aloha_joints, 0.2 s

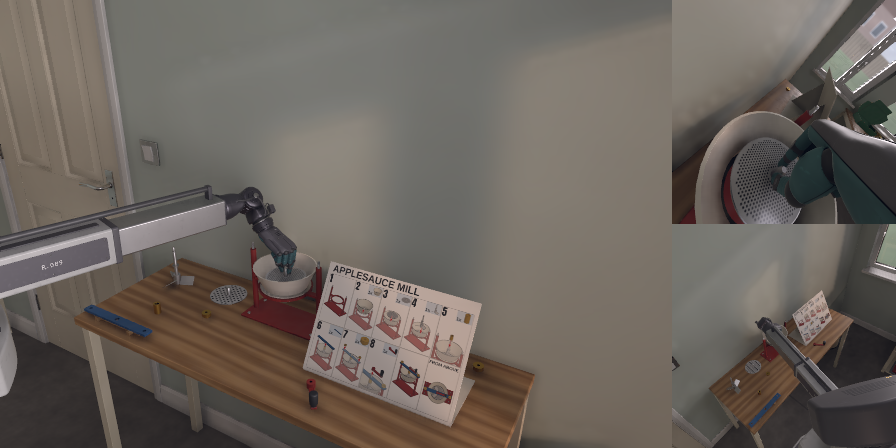R joints -8 89 283 -36 -80 78, 863 18 178, 0 0 -100, 41 -91 0, 0, tips 16 39 122, 16 62 122, 7 32 70, -8 29 64, -17 31 56. Torso joints 697. Base. Camera 137 -1275 995, 53 74 -41, 82 -57 1
[-0.148, 1.546, 0.283, -0.632, -1.390, 1.365, 0.00, 0.016, 0.039, 0.122, 0.016, 0.062, 0.122, 0.007, 0.032, 0.070, -0.008, 0.029, 0.064, -0.017, 0.031, 0.056, 0.697, 0.000, 0.000, 0.000]

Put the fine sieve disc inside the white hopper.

[-0.149, 1.530, 0.284, -0.634, -1.378, 1.375, 0.00, 0.017, 0.046, 0.119, 0.017, 0.055, 0.120, 0.007, 0.032, 0.070, -0.008, 0.029, 0.063, -0.016, 0.031, 0.057, 0.698, 0.000, 0.000, 0.000]
